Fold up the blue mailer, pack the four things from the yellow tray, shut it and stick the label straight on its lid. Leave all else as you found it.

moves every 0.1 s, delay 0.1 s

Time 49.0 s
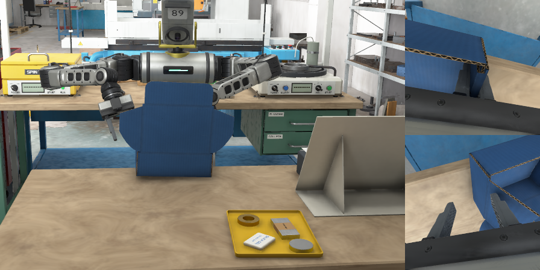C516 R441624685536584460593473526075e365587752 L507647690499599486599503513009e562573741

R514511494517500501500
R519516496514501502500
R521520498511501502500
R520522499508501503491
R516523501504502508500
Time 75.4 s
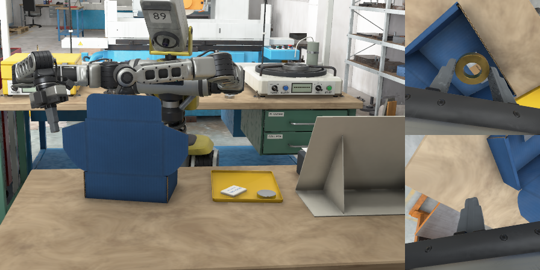C516 R392613651522593471585468459000e348582728 L444623641500600502582499557055e515563665

L485540494
L496544497
L501538498
L502528499
L501521500e498509499
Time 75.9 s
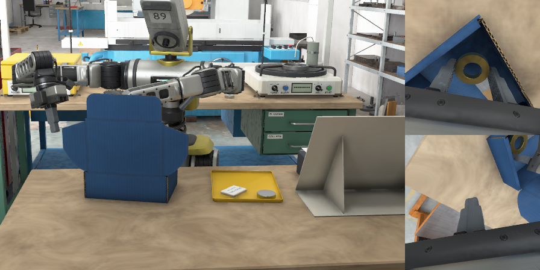C516 R392613651522593471585468459000e348582728 L438641640499600501582500557055e505575665

L501517500e499506500
L500509500e498503500
L500503500500500500510
L500500500500500500508
hold
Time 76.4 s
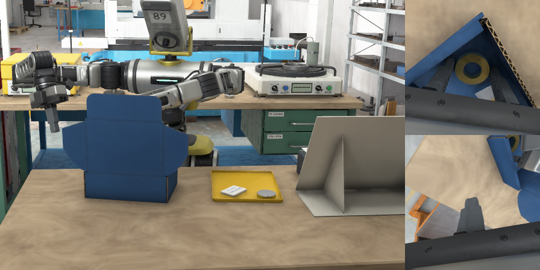C516 R392613651522593471585467459000e348582728 L438649640499600501582500557065e504578665

hold
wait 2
L500480500
L500459500
L501446499
L505447499500500500529
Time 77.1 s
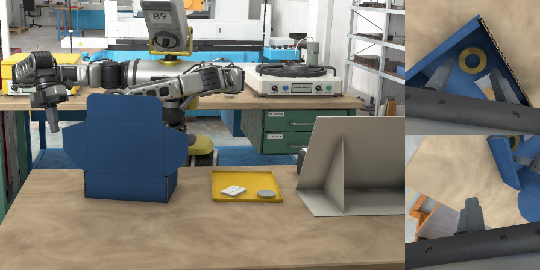C516 R392612651522593471585467459000e348582728 L438637640499600501582500557063e505574665

L523461497500498500500
L542478495501496500500
L554492492501495499500
L557500492500494499500
L558504493500494500500e553494501
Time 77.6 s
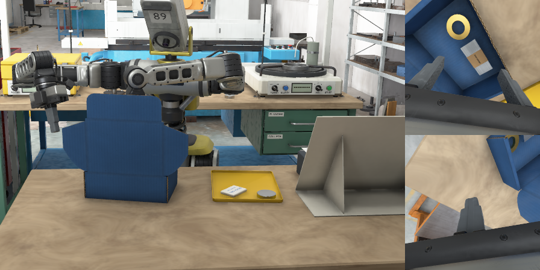C516 R392613651522593471585467459000e348582728 L454622637499600501579500561092e521563664

L558504493500495500500
L558503492500495499500
L558503492500494499500
L558503492500494499500
L558503492500495499500
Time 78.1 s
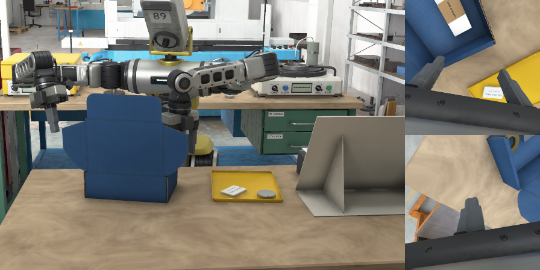C516 R392613651522593471585467459000e348582728 L486624633499600500572500569092e549562667

L558503492500495499500e539503518
L558503492501494500500e537503520
L558503492500494500500
L554503493500495499500
L533502496500497499500
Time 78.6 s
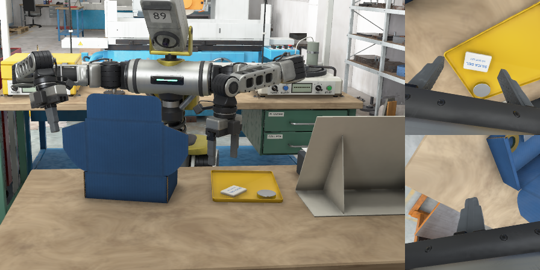C516 R392612651522593471585467459000e348582728 L521626628499600500564500577092e571565677

L511500499
R499500500
hold
hold
hold
L499519500
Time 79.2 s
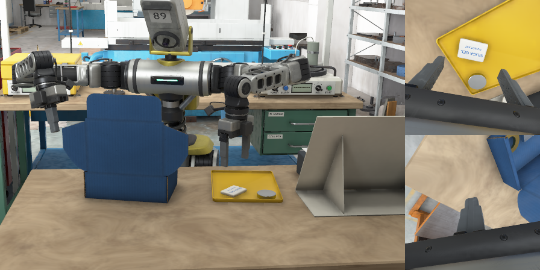C516 R392612651522593471585467459000e348582728 L526626627500600500563500578092e576566680

L499537500
L499542501500499500500
L499537501
L499530501e497508496
L500523500
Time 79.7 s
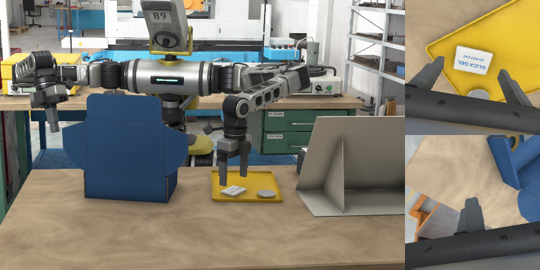C516 R392612651522593471585468459000e348582728 L526641627500600500562500578092e575573678

L500512499
hold
hold
L500499500500500500464
hold
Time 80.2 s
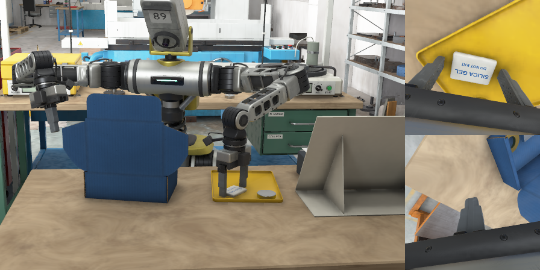C516 R392612651522593471585467459000e348582728 L526649627500600500562500578092e575574677

L500500500
hold
hold
hold
L500482500500501500500
L499463500500503500490
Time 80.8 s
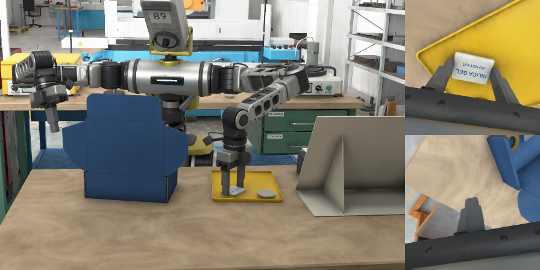C516 R392612651522593471585467459000e348582728 L526649627500600500562500578063e575574677

L496450500500509500500
L489448501499515499500
L471459502499519499500
L452476504499521499500e472485484
L442490504499520499500e464488480
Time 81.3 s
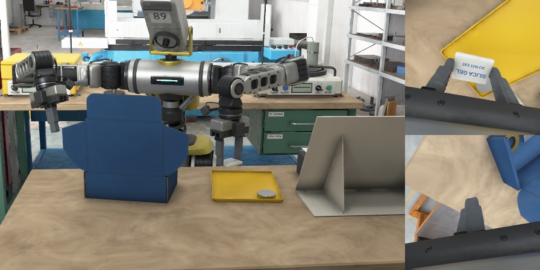C516 R392612651522593471585468459000e348582728 L520625628500600498577501564062e572566677

L440496504498519500500e460492480
L440499504499518500500e458496481
L440499504499517500500e455498483
L439499504498517500500e453499486
L440500504498517500500e451500489
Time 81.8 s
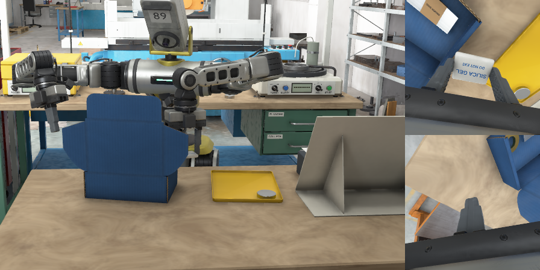C516 R392612651522593471585468459000e348582728 L487622630501600496595500533062e550562667

L440499504499517500500
L440499504499517500500
L440500504498517500500
L443503502498517500500
L457516495499512500500
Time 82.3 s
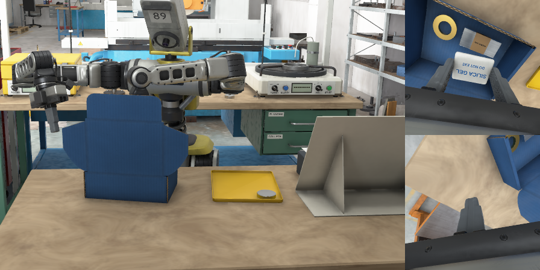C516 R392612651522593471585468459000e348582728 L454622633500600494600500501062e521564664

L473530487499507500500
L488539481499503501500
L496541480
L500536485
L501527491
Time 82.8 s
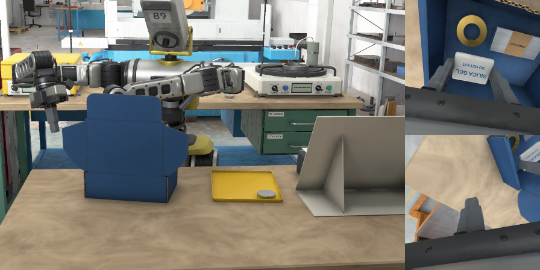C516 R392612651522593471585468459000e348582728 L440635628499600493599500487062e503576665

L501521496
L501517498
L500510499
L500503500500500500510
L501501501500500500509
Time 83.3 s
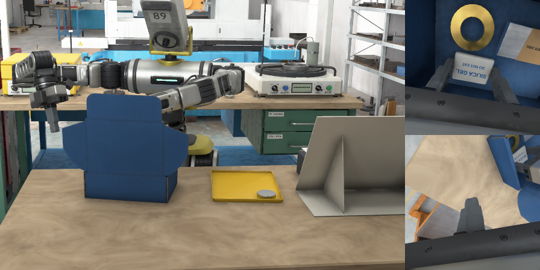C516 R392612651522593471585467459000e348582728 L440648624499600492599500488062e501582666

L501500500
hold
hold
hold
L500479505
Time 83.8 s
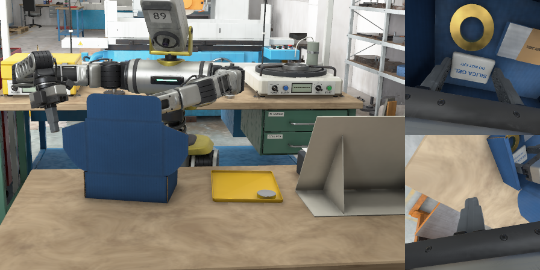C516 R392612651522593471585467459000e348582728 L440648624499600492599500488071e502582666

L501457511
L503446519
L508449524500499500491e519462500
L526462516501495500500e533469498
L546479506502490500500
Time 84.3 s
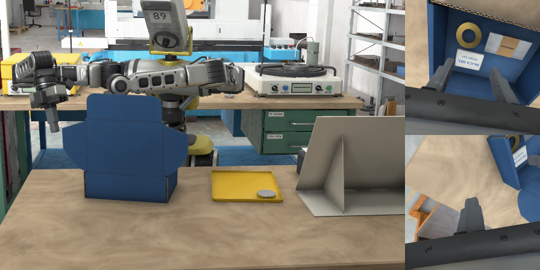C516 R392613651522593471585467459000e348582728 L443626633499600492599500489062e508568665

L558493497502487500500
L562500493502487500500
L563503492502486500500
L564504492502486500500
L564504492502486500500e550500511
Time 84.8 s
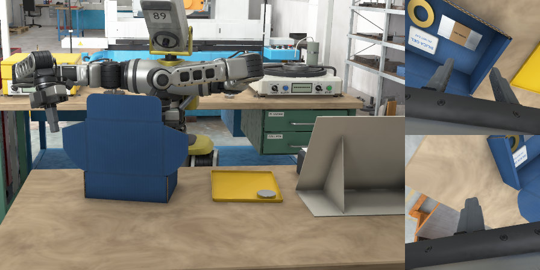C516 R392612651522593471585467459000e348582728 L471623631500600494599501510062e537563664

L563503492502486500500
L562503492502487500500
L562503491501487500500
L562503491501486500500
L562502492502486500500e533504520
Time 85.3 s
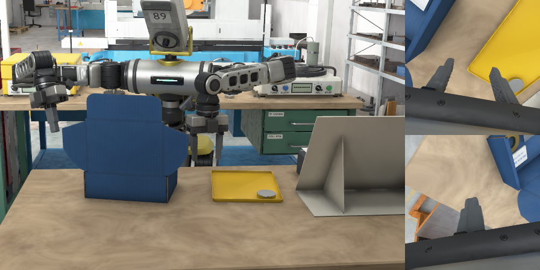C516 R392612651522593471585467459000e348582728 L509625626500600497592501538062e563565672

L562503492502487500500e529504520
L562503492501487500500e526506519
L563503492501486499500
L558502492501487500500
L536502495501492500500
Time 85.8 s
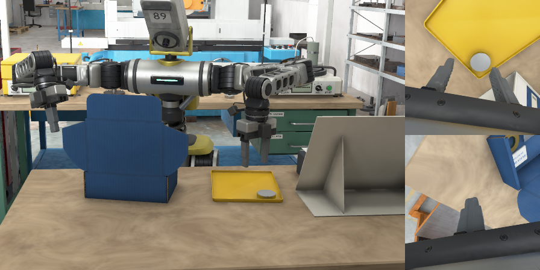C516 R392612651522593471585467459000e348582728 L544626621500600500580500561062e579568682

hold
L500500500
hold
L500502500
L499511500
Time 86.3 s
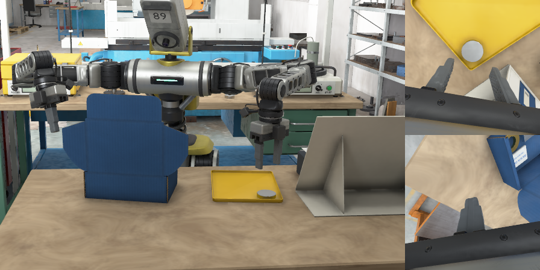C516 R392612651522593471585467459000e348582728 L550626620500600500577500564062e582570685

L499521500
L500526500
L500526500
L500525500
L500523500
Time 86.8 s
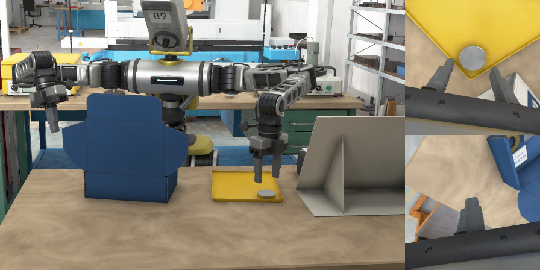C516 R392612651522593471585467459000e348582728 L549638620500600500577500564062e582573684

L500519500
L500515500
L500513500
L500511500e498499498
L500507500e498498498
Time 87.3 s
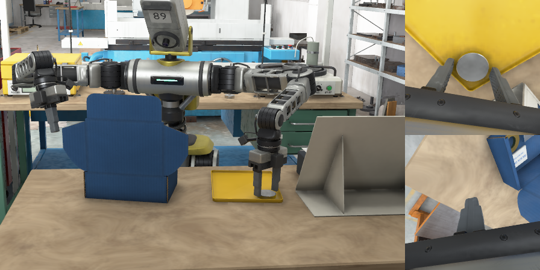C516 R392612651522593471585467459000e348582728 L549648620500600500577500564062e582577683

hold
hold
hold
L500500500500500500481
hold
hold
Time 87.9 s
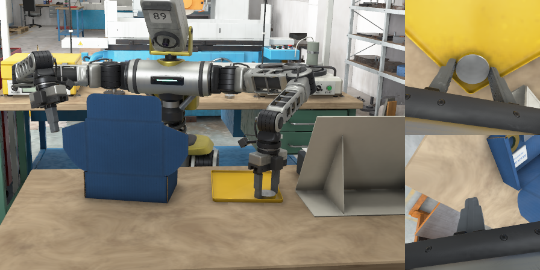C516 R392612651522593471585467459000e348582728 L549649620500600500577500564056e581577683

hold
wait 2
L500482500500501500500
L499462500500503500500
L494447500499507500500
L488445501499512499500
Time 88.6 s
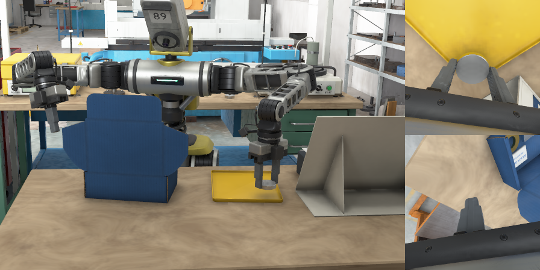C516 R392612651522593471585468459000e348582728 L549641620500600500578500562053e582574683

L470459504499516499500
L450477506498517500500
L441490507498515500500e479489484
L439495507499514500500e473489481
L439498507499514500500e470491480
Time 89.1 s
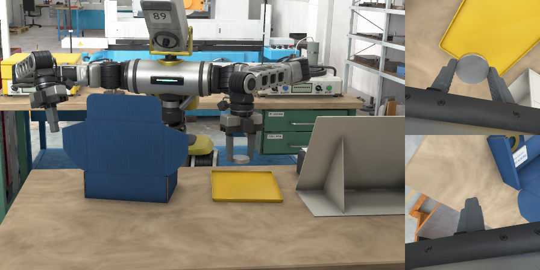C516 R392612651522593471585468459000e348582728 L527623623501600497593501537053e576567680

L439499508499514500500
L439499507499513500500
L439498507498513500500
L439498507498514500500
L440498508499514500500e455495487
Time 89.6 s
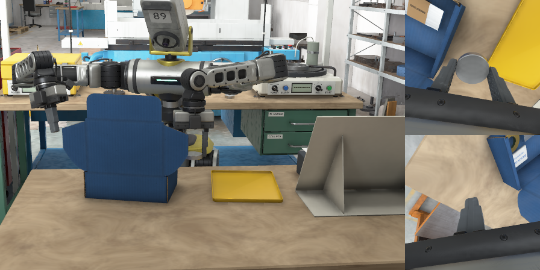C516 R392612651522593471585468459000e348582728 L496622627500600495599500514053e556563669

L440499507499513500500
L442501506498513500500
L455514498498510500500
L471529489499506500500
L486539482
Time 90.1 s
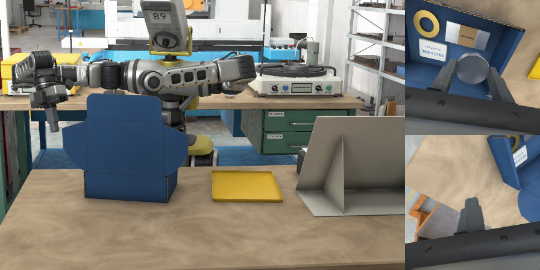C516 R392612651522593471585467459000e348582728 L464626629500600492599499489053e531564663

L495541480
L500535485
L501527491
L501521495
L501518498
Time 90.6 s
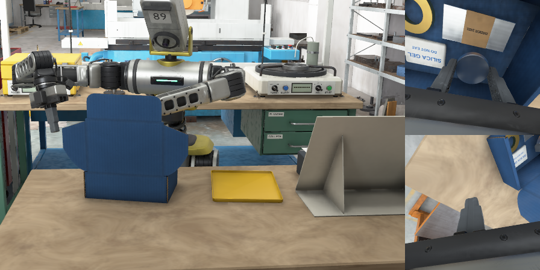C516 R392612651522593471585468459000e348582728 L461645622499600492599500488053e523576661

L501510500
L501503500500500500510
L501500500500500500508
hold
hold
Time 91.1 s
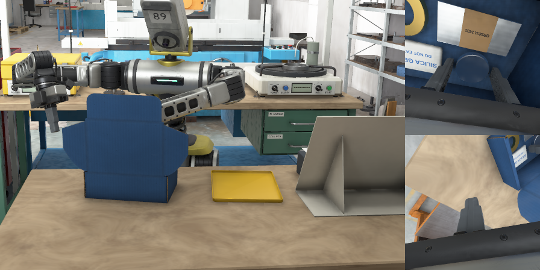C516 R392612651522593471585467459000e348582728 L461649621499600492599500488061e523579661

hold
hold
R502499489507509493536 L501479505
R505498478513518486500e510496475 L501457511
R506498474515521484500 L502447518e512465505
R505498475515521484500 L507447525501499501460
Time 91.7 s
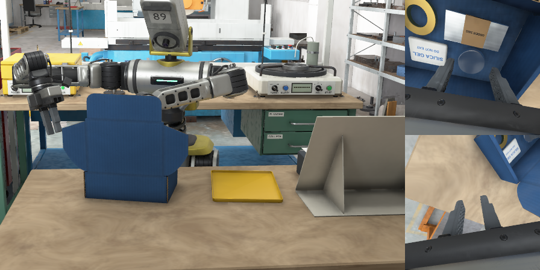C516 R393612645530593479572463441036e350582722 L462637625499600492599500488061e525574661

R506498475515521484500 L521455520504492505460
R506498474515521485500 L536467511507484510460
R506498474514521485500 L547477503510478514480
R506498475514521485500 L552481499511475516500
R505498475515521484500 L554484498511474516500
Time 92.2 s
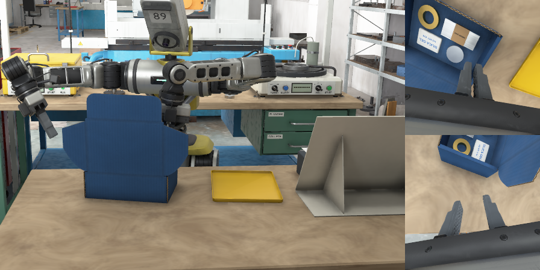C516 R396611631551585488530469410036e357581708 L479617631484599500598516514006e547563666

R505498474515521484500 L554485497511474516500e556509526
R505498474514521485500 L551485495511475516500
R505498477513519486500 L545486494510477515500
R503499486508512491500 L527492496506486509500
R501500495 L508498499503495502500
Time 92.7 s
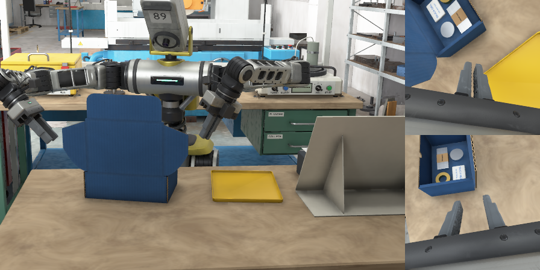C516 R399610618569571487489493401036e367583696 L505608629455589504573534559006e576569679

L499500500
hold
R500500500500500500500
hold
L498499492502494504500
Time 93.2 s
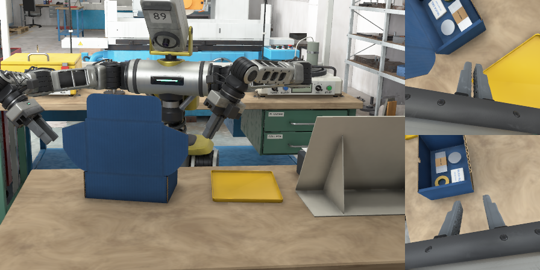C516 R399610617570571486487493401036e368583695 L506608629454589505572534561006e577570680

R500500501 L496499476506484510500
L495500465509477515500
R500500500 L495500462510475516500
R508499499 L495499462510474516500
R522499498501500500500 L494499462510474516500e493507493
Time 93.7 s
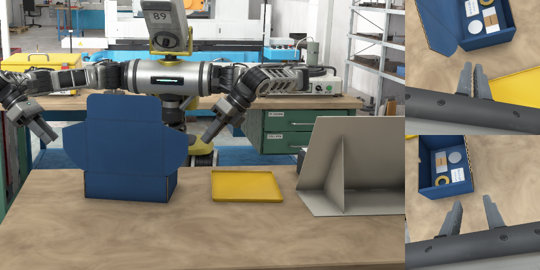C516 R399610617570571486487493401036e368583696 L503608614436577497538535585006e575573678

R533500496502500500500 L496500471508480513500
R536501496503500500500 L498500486503490506500
R527500497
R512500499
R502500500500500499464
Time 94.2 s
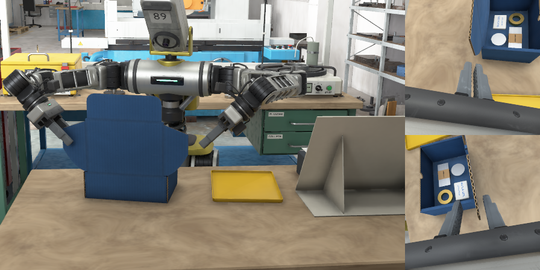C516 R414610616569571489487496401036e371584693 L502608604427567487512531594006e573576676

R500500500 L500500500
hold
hold
R500500502499500500500
R501500504498500501500
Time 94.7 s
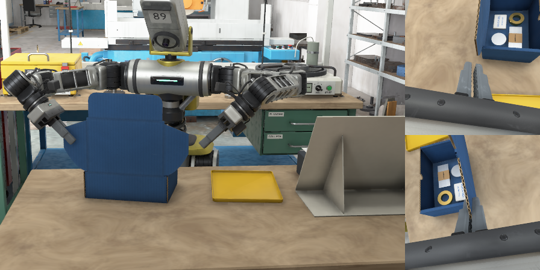C516 R414610615570570488487496401002e371584693 L502608604427567487512531594006e573576676

R501500507494500501500
R501501510489499502500
R501502512485499502500
R502503512484499502500
R501502510488500502500
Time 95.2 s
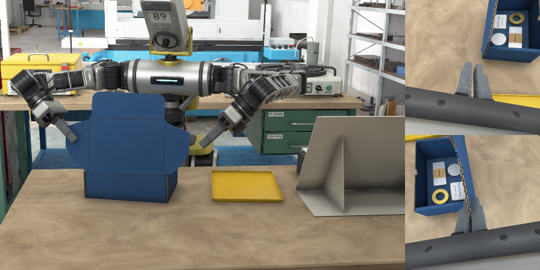C516 R415610620568568474487477404002e362587701 L502608604427567487512531594006e573576676

R501501505
hold
hold
L486500502500501502500
L472500504501502503500
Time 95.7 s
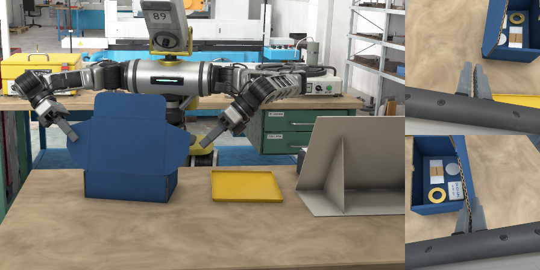C516 R415611622567567469487470406002e358588707 L502608604427567487512531594006e573576676

L466500505501502503500
L469500506500502503516
L481503511500502503500
L492506518500501503518
R503500500499499500500 L494506519500501504500
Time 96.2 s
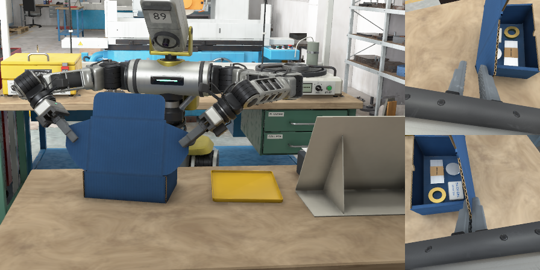C516 R415611622567567470487470405002e358588707 L488608608423563491514531594036e570577673

L496506516501501504521
L491505515501502506500
L485507515501503507500
L476506513501503506500e496504497
R500500499 L469504509501502504500e489503491
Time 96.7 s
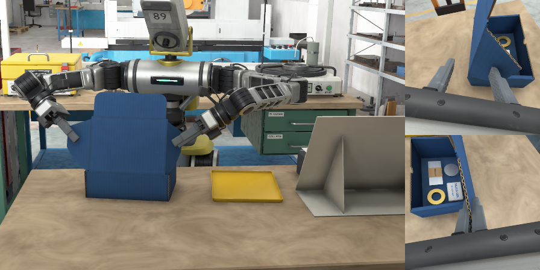C516 R415611622569566470489469406002e358589707 L483611616416554494513531594060e574581676

L471501505501501502500e486501490
L476499502500501502485e488498492
L482498499e489498493
Re499497502 L486497496500499500472e490497494
L491498494
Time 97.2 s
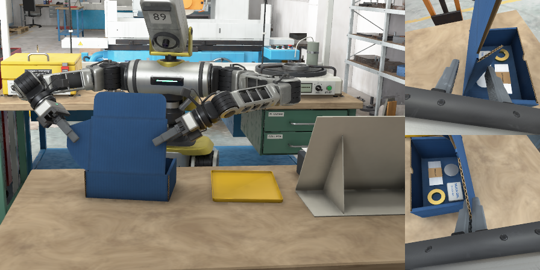C516 R415611622568567470488470405002e358589706 L470611618414552496514531594046e568581672

R500500500499500501518 L494497493500500500484
L496496495
L497495498
L498495500
hold
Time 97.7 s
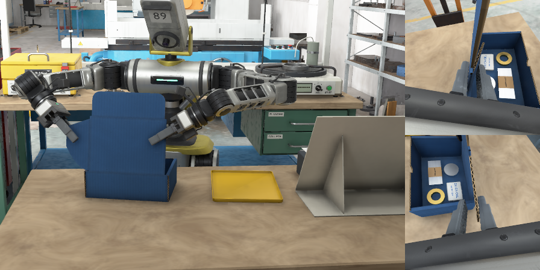C516 R415611622568567470488470405020e358588706 L467609616415552496514530594015e565581670

R500500500
L500500500500500500493
L500500501500500500493
L500500500499499500495
hold
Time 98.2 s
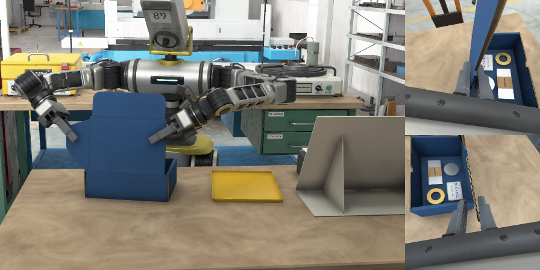C516 R415611622568567470488469406020e358588707 L467609616415552496514530594008e564580670

R497500501
R484500504500501500500
R469500506500502500500
R463499503
R467498498500500500480
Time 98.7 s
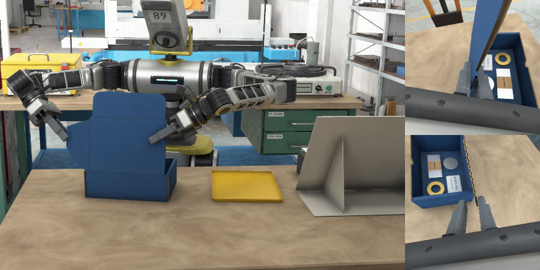C516 R408610623567567469487469406020e356588710 L467609616415553496514529594008e564580670

R480496490
R492495484
R498497488
hold
hold
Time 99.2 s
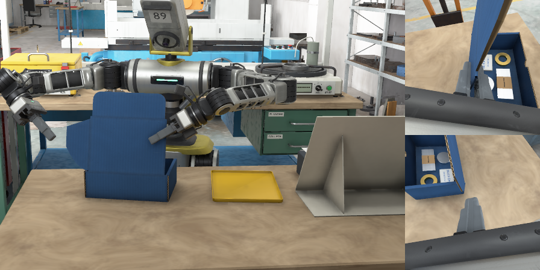C516 R399609619567567469487469406000e358587707 L467609616415553497514529595008e564580670

R500500500
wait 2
R514499497
R528497495
R533498496
R528501500
